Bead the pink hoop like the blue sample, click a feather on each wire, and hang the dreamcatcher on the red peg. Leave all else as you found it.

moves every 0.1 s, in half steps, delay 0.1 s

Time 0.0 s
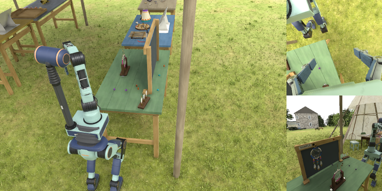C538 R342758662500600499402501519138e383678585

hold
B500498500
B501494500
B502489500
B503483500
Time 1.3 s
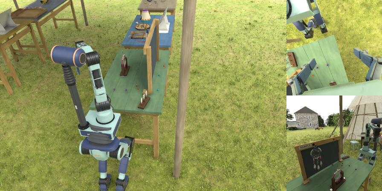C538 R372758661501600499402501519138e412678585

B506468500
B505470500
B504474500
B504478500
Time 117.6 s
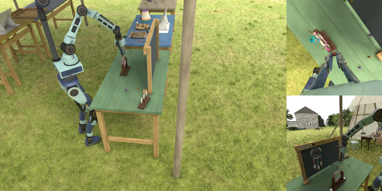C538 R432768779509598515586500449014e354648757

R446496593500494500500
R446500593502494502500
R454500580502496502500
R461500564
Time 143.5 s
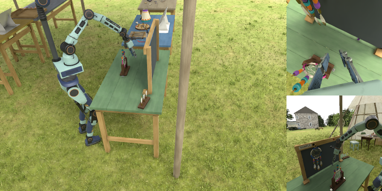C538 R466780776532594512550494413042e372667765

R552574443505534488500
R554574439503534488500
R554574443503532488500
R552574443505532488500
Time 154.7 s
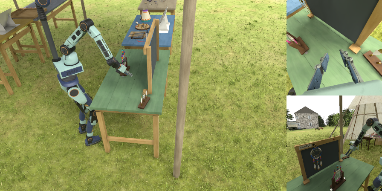C538 R454789698544577546574498433046e380665696

R529526398502522496500
R529526398502522496500
R529526394502522496500
R527526398502520496500
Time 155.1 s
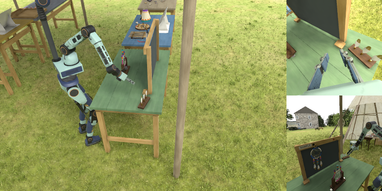C538 R461794676553575540562498422046e383674686

R527526398502522496500
R529526396502522496500
R529526394502522496500
R529526398502522496500
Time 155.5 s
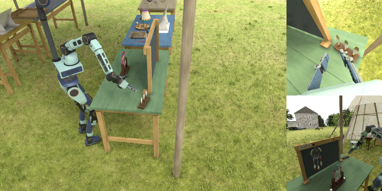C538 R467800654560573534550499413046e384686676

R532528407502522496500
R545538434502518496500
R554546465500512496500
R557548496
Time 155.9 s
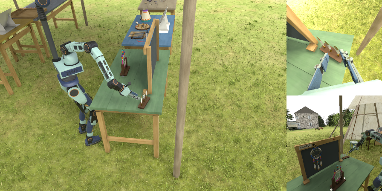C538 R476808639564571528539501408046e387702670

R553542513
R535528514
R516510506
R506500503
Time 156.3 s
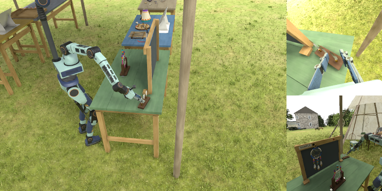C538 R483814641565571527539500408046e389710671

R504500504
hold
hold
hold
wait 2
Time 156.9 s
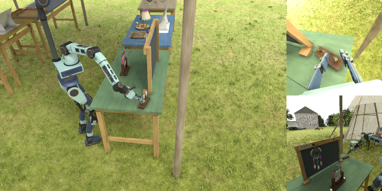C538 R483814641565571527538500408046e389710671

R500520504500500500482
R498540504
R498546504
R500538502
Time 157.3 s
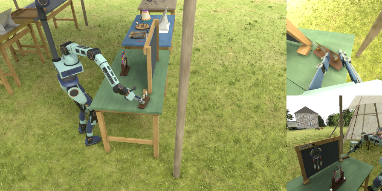C538 R483821642565571527538500408028e389715670

R500530502
R500518500
R500508500
hold
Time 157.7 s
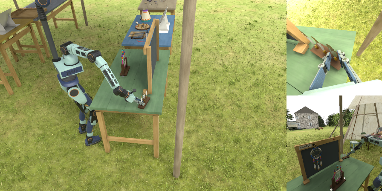C538 R483825642565571527538500408028e389718670

hold
R500500498500500500472
hold
R500502500
hold
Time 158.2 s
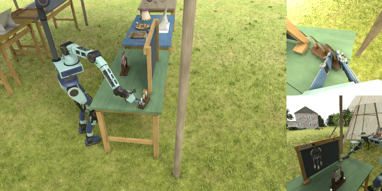C538 R483825642566571527538500408011e389719670

hold
hold
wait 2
R500486500
R498468500
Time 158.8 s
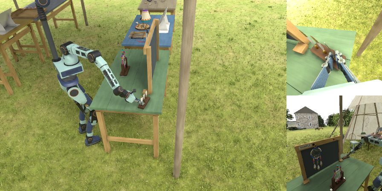C538 R483825642565571527538500408010e389718670

R488454503500498502500
R473450509500494502500
R459448526502488500500
R453446547502484500500
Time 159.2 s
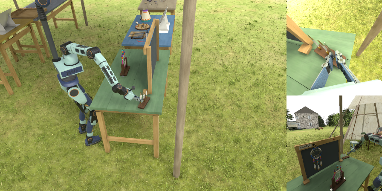C538 R480817643565571527540499408010e388709670

R460452574502482502500
R472456598500480502500
R477460608500480502500e501432544
R479460608502480502500
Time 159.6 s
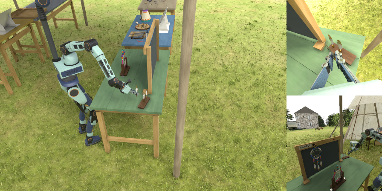C538 R471805660561571536551499414010e386689677

R479460608502480502500
R481460607502482500500
R481460609502482500500
R479460608502480500500
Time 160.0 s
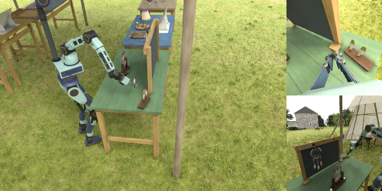C538 R466797682556571543562499421010e384676685

R479460608500480502500
R479460606500482502500
R479460608502482500500
R479462606502480500500
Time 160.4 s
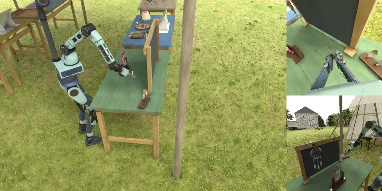C538 R461788706550571550572500430010e380666695

R479462604500480502500
R479460608500480502500
R481462605500482500500
R481462605502482500500
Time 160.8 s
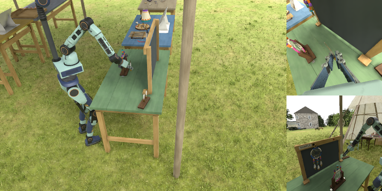C538 R456779728542571556581500441010e376658705

R479462604502482500500
R479460604500482500500
R479460604500482500500
R479460604502482500500
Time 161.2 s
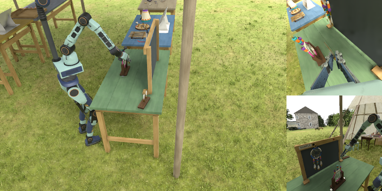C538 R451771751534571561588499452010e371652714

R479462604502482500500
R481460607500482500500
R481460605500484500500
R479464606502482500500
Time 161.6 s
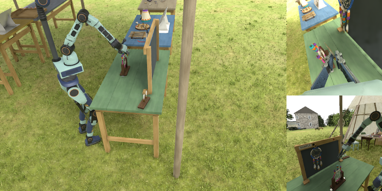C538 R446762773526571565593499464010e367649723

R479478606502482500500
R481494607502482500500
R481514605500484500500
R481528603500484500500
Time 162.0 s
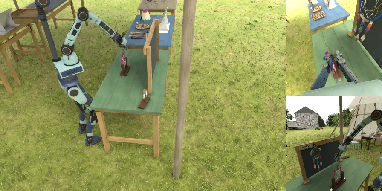C538 R441759796517571569597500476010e369650731

R483530589502486500500
R485526571502488500500
R492516539
R498504516
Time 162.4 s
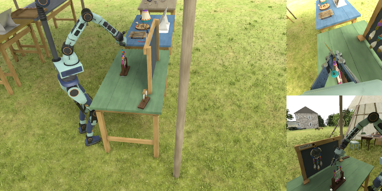C538 R437764813510571570599501486010e373654736

R500500502
hold
hold
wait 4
R491508487
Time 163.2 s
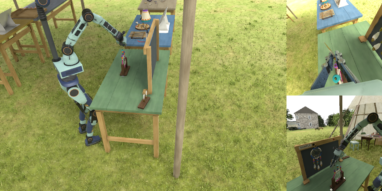C538 R437765815510571570599500486010e374655737

R482514476
R484516476500500500500
R489518485
R495518491
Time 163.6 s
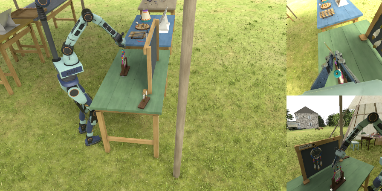C538 R434768811510570570599500486010e374655734

R498518496
R500518498
R500516500
R500514500
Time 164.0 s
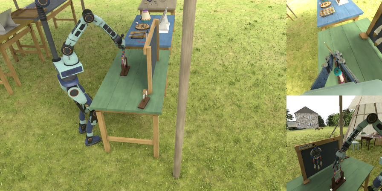C538 R434772811510571570599500486010e376656734

R500510500
R502506498498500500500
hold
R500506498
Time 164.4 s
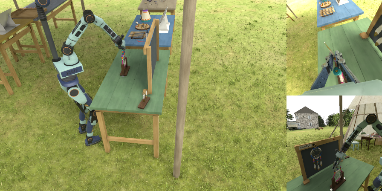C538 R434772811510570570599500486010e377657734

hold
hold
R500510498
R500514498
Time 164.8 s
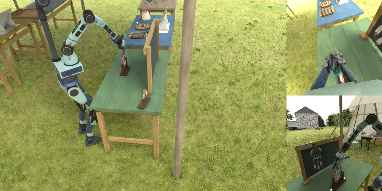C538 R433773811510570570599500486010e377657734

R500516498
R500518500
R500518500
hold
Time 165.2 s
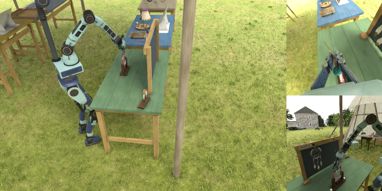C538 R433773811509570571599500487010e377657734

R500518498
hold
R500516498
R502510496
R502502496
R502500496
R500500496
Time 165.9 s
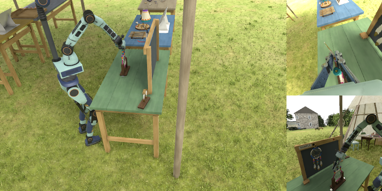C538 R434773811509570570599500487010e377657734

hold
R500500498
hold
hold
R500502500
R500506500
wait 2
R500504498
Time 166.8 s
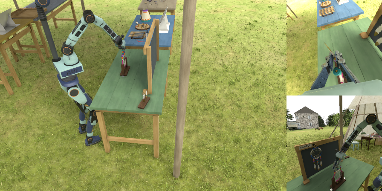C538 R433773811509571570599500487010e377657734

R500502498500500500517
hold
hold
hold
hold
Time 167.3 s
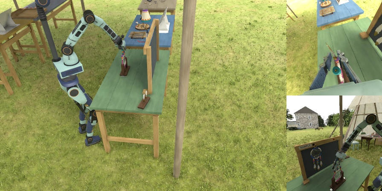C538 R433773811509571570599500487027e377657734

hold
R498468480500500500517
R496438459
R498428441498502500500
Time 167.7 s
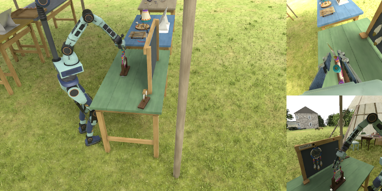C538 R433766806510570570599500487034e372653732

R501438432498504502512
R511468417498508502500
R520504406498510502500
R527524396496512504500
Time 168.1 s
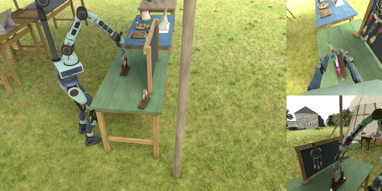C538 R435759789513572568598500481046e365647727

R529530396496514504500
R531534395496516504500
R531536395496516504500
R531534393494516503500
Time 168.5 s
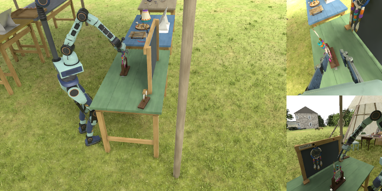C538 R442766766519574564595502470046e369650720

R529534396494516503500
R529534396496516504500
R531534393496514502500
R531532395494514501500
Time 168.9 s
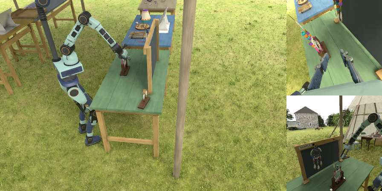C538 R449773744524577559591503459046e374654714

R529532396494516503500
R529534394496516504500
R531534395496516502500
R531534395494516501500
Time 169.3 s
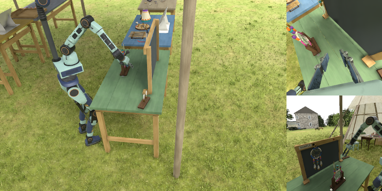C538 R456780721529579554586503449046e380661707

R529534396494516501500
R529534396496516502500
R531532395496516502500
R531532397494516501500
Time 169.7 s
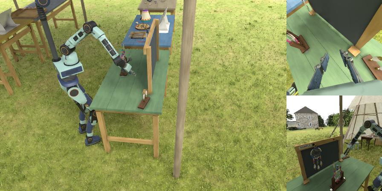C538 R462787699533582548580503440046e385670699

R529534394494518501500
R529534396496516502500
R529532394494516501500
R531534395494516501500
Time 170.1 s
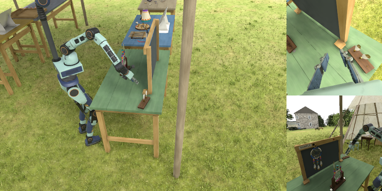C538 R469795675536584540572502431046e390682690

R531532397494516501500
R531534395494518501500
R532534405496516502500
R541544436496512500500
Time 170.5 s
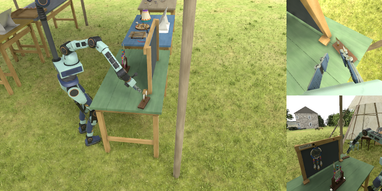C538 R476802654538586533564501423046e393698682

R549550471496510500500
R552550505
R548544525
R532528523
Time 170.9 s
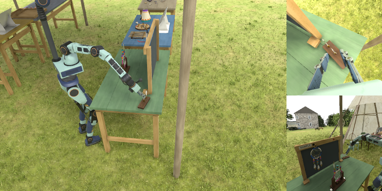C538 R486812653538587531561501421046e396715681

R515512510
hold
R504500502
hold
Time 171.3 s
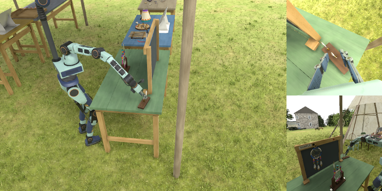C538 R488814654539587530561500421046e396717681

hold
hold
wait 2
R498518500500500500482
R496538500
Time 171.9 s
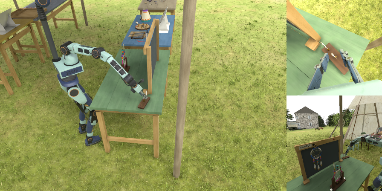C538 R488815654539587530561500421045e396718681

R496546500
R498540500
R500530500
R500518500
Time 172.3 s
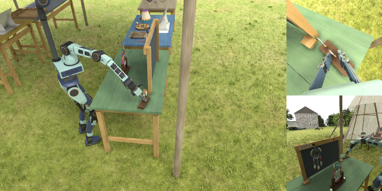C538 R487824654539587530561500421028e396725680

R500508498
hold
R500500500
R500500500500500500472
hold
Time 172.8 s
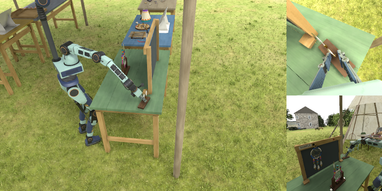C538 R487825654539587530561500421028e396726680

hold
hold
hold
hold
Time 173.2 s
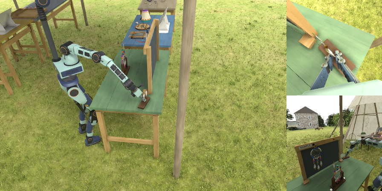C538 R487825654539587530561500421011e396726680

hold
hold
R502486500
R500470502
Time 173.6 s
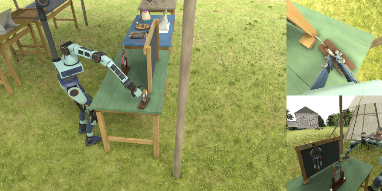C538 R487824654539587530561500421011e396725680

R497460514500498500500
R489458527500496500500
R477458552500492502500
R464456577500490502500
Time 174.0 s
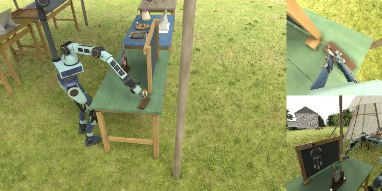C538 R484815659539587531563499422011e397710683

R458456592502488502500
R458458592502488502500
R458460592502486502500
R456460594500486502500
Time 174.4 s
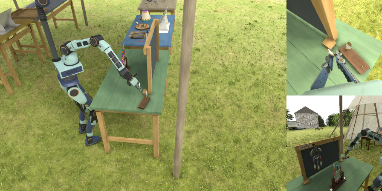C538 R475806678537586534569499427011e394689692

R456458594500488502500
R456458594502488502500
R458458594502486502500
R456458592502486502500
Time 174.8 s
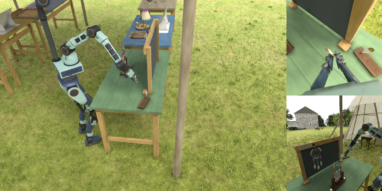C538 R465797698534586537575499434011e388673701

R456458594502486502500
R456458594500486502500
R458460592500488502500
R458460592502488502500
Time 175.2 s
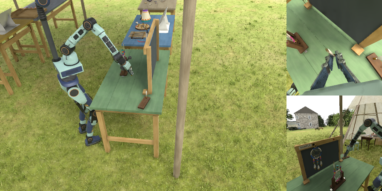C538 R456788718530587540580499440011e381661710

R456458594502488502500
R456458596500486502500
R458460592500486502500
R458458592502488500500
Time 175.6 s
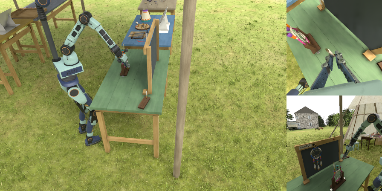C538 R446779737526587542585499448011e371652719

R456458592502488500500
R456460592500488502500
R458460592500488502500
R458458592502488500500
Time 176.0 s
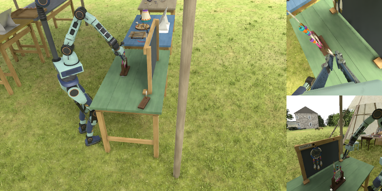C538 R436770757522587544589500455011e361645726

R458458592502488500500
R458458592502488500500
R458458592500486502500
R459460590500488502500
